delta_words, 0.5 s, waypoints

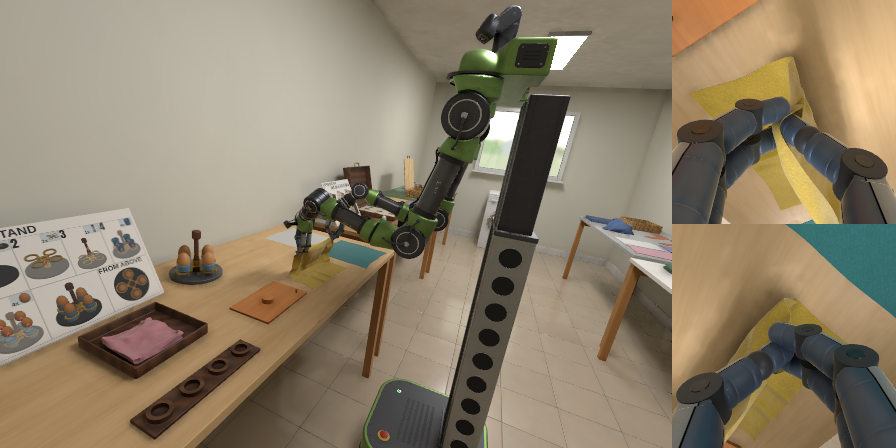R 32 431 1386, -13 99 0, 97 13 19, 0, tips 0 -2 144, 12 -2 146, -12 2 148. L -92 434 1168, -6 99 9, -52 -11 85, 0, tips 0 3 146, 12 -5 147, -12 -6 147. Base. Camera 1381, 3 26 97, 99 -11 0

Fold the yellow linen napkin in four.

R right 26 down 19 near 17 tipaway 4 ccw 1 tipleft 6t500521487i500483490m500479488 L right 25 down 17 near 17 tipaway 2 cw 1 tipleft 7t500475485i500520489m500520489 B500500500
